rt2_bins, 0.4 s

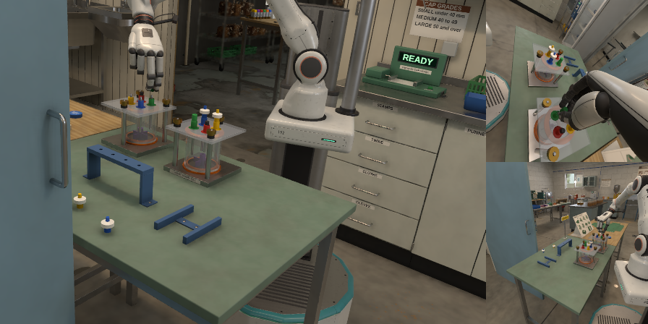R 234 -502 214, 0 0 -100, 86 50 0, 5, tips 22 54 176, 34 82 178, 9 79 178, -14 61 79, -31 59 72. Base. Camera 1745 91 611, -92 -16 -37, -21 97 11

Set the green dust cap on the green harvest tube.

0 128 128 127 128 128 128 255 128 128 128 128 128 128 128 128 128 128 128 128 128 128 128 128 128 128
